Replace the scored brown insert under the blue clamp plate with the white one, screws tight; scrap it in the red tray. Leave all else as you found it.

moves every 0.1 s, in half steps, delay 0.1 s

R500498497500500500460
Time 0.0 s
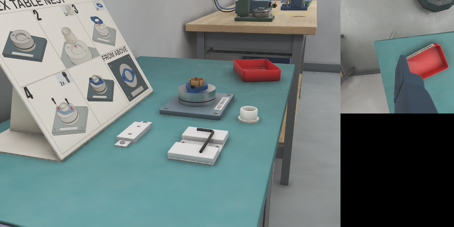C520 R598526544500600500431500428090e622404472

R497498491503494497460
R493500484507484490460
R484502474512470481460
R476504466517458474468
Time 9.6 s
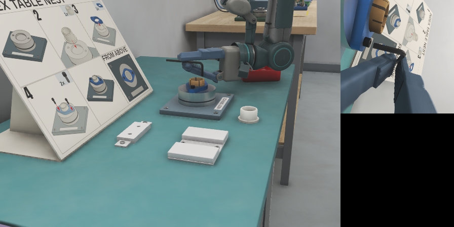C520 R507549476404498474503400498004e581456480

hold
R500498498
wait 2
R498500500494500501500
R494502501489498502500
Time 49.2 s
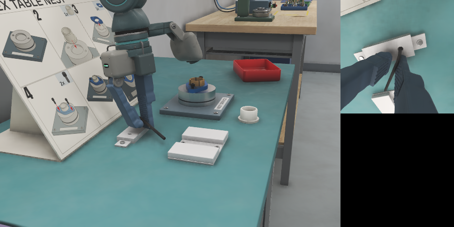C520 R490571422511599490581497559016e550440418

hold
R504498501
R506494502
R505482504
R501468506
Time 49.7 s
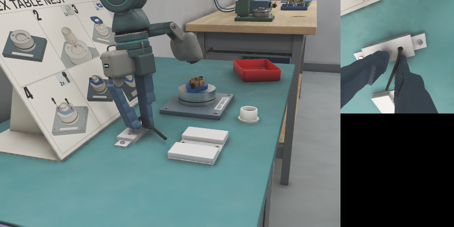C520 R490571422511599490581497559015e550440418

R500454510504498501500
R502448514512494501540
R511450523526490502540
R519458532541486505540
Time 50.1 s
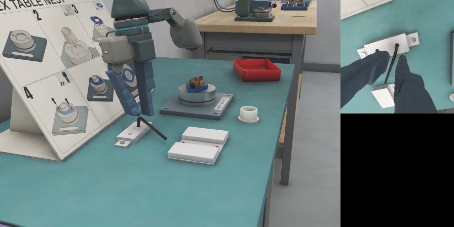C520 R490564424511599493580495560015e553435418

R521468541550480513537
R521474545552476524500
R518478540538486533500
R521482531519500538500
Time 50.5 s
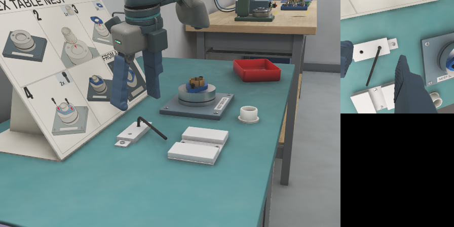C520 R493557432501597525573482566068e557424411

R528486525496524541500
R533490520476544543500
R533488522463562542500
R533488523455572537500
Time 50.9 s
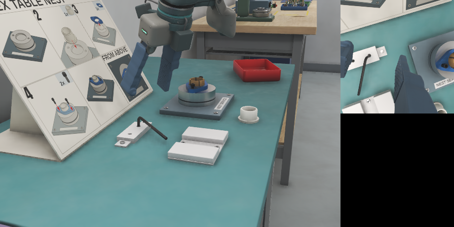C520 R498554437478594527584504554068e564414413

R531490523451576535500
R530490525447578533500
R531492524446576530500
R533490523445576527500
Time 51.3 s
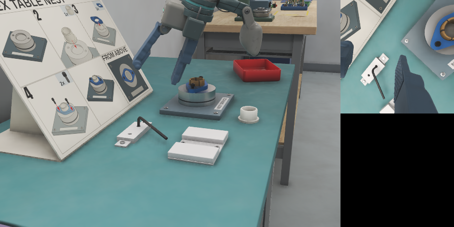C520 R503552442464593511593536499068e571409423

R534492521441572524500
R532490524438566523500
R528488527437552522500
R525484527439536518500
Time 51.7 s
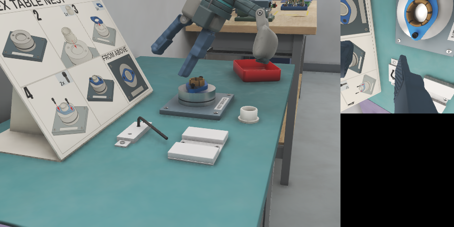C520 R508550447450586496570538440068e576407434

R524482522441514511500
R527482516446494505500
R534490514455476497500
R539500515467468491500
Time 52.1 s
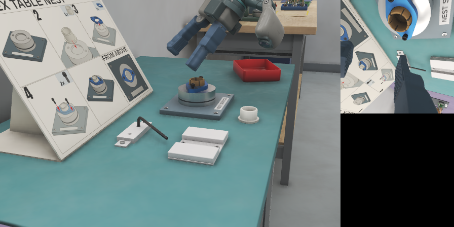C520 R513547452441575471558514419068e581410449

R535514516478468488500
R529524513487474488500
R519530507493484490500
R510526501
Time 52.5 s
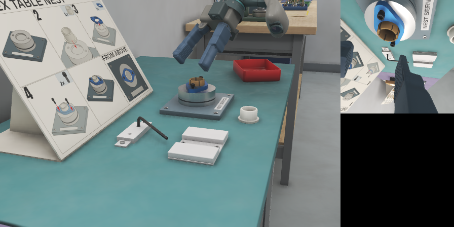C520 R520549455455572446573495432068e582419460

R503516497
R501504499
hold
hold
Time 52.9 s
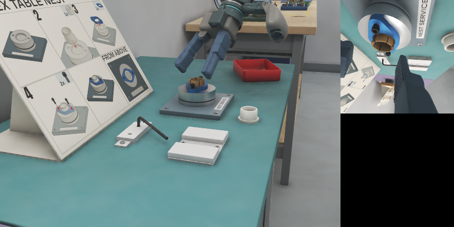C520 R521553455458572444575492434068e581422462

hold
hold
R500498497
R500498497500498500500
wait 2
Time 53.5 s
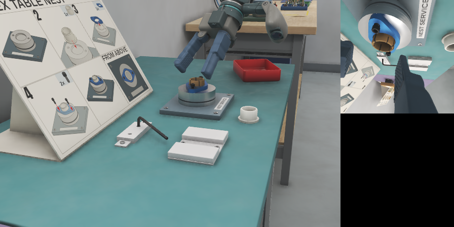C520 R521553455459572444575492435068e581422462

hold
R500506500500500500496
R499516499500500500492
R499526499
R499526499
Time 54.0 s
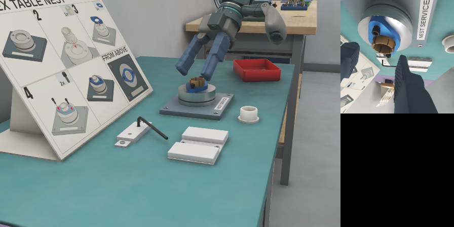C520 R520555455459572444575492435060e580424462

R500520500
R500514500
hold
hold
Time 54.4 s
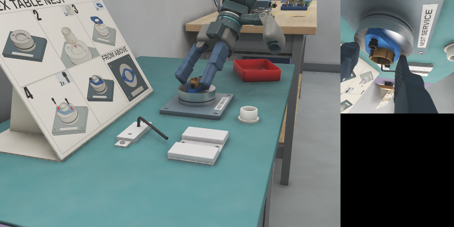C520 R520560455459572444575492435060e578428464

hold
R501500499501500501460
R501500499501500501460
R501500499500500500460
R501500499500500500460
